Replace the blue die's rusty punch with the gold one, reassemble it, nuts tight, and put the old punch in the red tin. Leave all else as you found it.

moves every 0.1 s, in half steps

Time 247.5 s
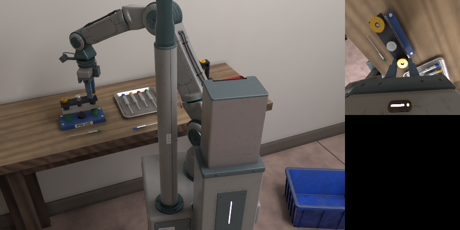C534 R417675547500600500500500600029e491586511

R500500500498384499500
R500500500498376499500
R500500500498376499500
R500500500497376500500
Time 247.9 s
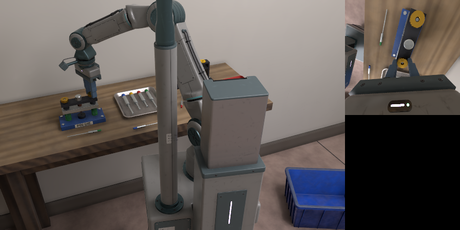C534 R417675547500600501425500566029e494587516

R500500500497374500500e516510533
R501500498498374499500
R501500498498376499500
R501500498498376499500e515516535
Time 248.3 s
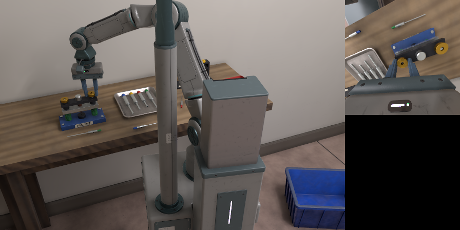C534 R416675548499600501402500483029e497589522

R501500498498376499500
R501500498498376499500
R501500498498376499500
R501500498498374499500e515524542
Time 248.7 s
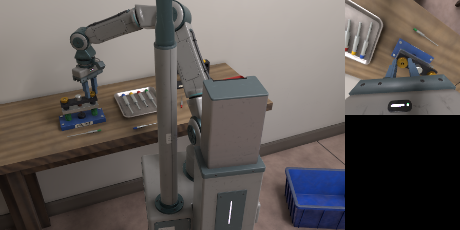C534 R416675548499600500451500413029e500593529

R501500498498374499500
R503500500498376499500
R503500500498376499500e513532541
R503500500498376499500
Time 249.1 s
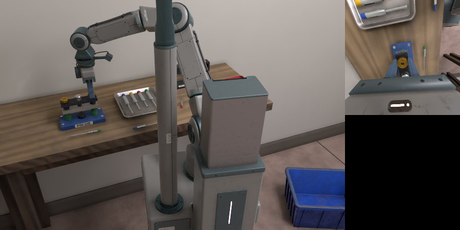C534 R417675547500600500538500407029e502598537

R502500501498376499500
R500500500498376499500e509538543
R500500500498376499500
R500500500498376499500
